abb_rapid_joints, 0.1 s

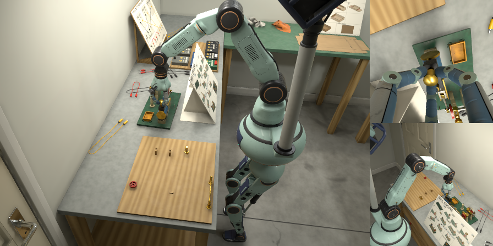R joints 2 27 100 0 48 46, 502 -18 1008, 1 0 -100, 66 -75 0, 17, tips 0 -17 146, 14 8 146, -15 9 146. Torso joints 314. Base. Camera 266 1120 1853, 8 -76 -65, -99 -12 3
MoveAbsJ [2.2,26.7,100.4,0.4,47.8,46.3], vmax, fine, tool0;
g_MoveTo 17.1;
Set_thumb [0.0,-17.1,146.3];
Set_index [13.5,7.8,146.1];
Set_middle [-14.5,8.6,146.0];
Set_torso [313.7];
Set_base [0.0,0.0,0.0];

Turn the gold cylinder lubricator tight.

MoveAbsJ [2.2,26.6,100.4,0.1,47.9,72.9], vmax, fine, tool0;
g_MoveTo 2.5;
Set_thumb [0.0,-6.2,140.9];
Set_index [0.0,0.8,139.0];
Set_middle [-2.0,0.6,138.8];
Set_base [-0.2,0.0,0.0];
